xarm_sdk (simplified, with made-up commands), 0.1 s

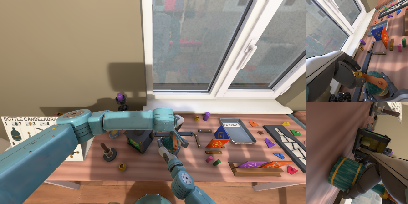R 409 -100 63, 79 -43 -44, 48 88 0, 86, tips 16 -5 124, 21 96 126, 4 96 125. L 413 -106 191, -1 0 -100, -80 60 1, 28, tips 15 -25 124, 21 -68 125, 4 -69 126. Base. Head 0 44. Camera 150 0 649, 72 0 -69, 0 -100 0
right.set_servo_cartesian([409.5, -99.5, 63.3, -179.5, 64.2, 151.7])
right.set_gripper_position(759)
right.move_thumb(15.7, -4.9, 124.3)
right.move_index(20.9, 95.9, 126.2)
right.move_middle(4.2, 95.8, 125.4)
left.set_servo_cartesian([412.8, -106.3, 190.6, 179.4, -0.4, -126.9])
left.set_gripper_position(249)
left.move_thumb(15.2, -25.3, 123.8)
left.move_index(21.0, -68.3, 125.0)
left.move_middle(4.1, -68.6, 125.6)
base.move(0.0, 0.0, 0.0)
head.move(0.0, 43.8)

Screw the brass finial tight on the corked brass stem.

right.set_servo_cartesian([409.2, -100.1, 63.5, -179.9, 64.3, 151.4])
right.set_gripper_position(627)
right.move_thumb(16.2, 11.1, 126.4)
right.move_index(20.1, 84.9, 127.4)
right.move_middle(4.1, 88.8, 125.2)
left.set_servo_cartesian([414.1, -106.2, 191.1, 179.7, 0.1, -114.2])
left.set_gripper_position(259)
left.move_thumb(15.3, -24.8, 123.9)
left.move_index(21.0, -69.0, 125.1)
left.move_middle(4.1, -69.0, 125.7)
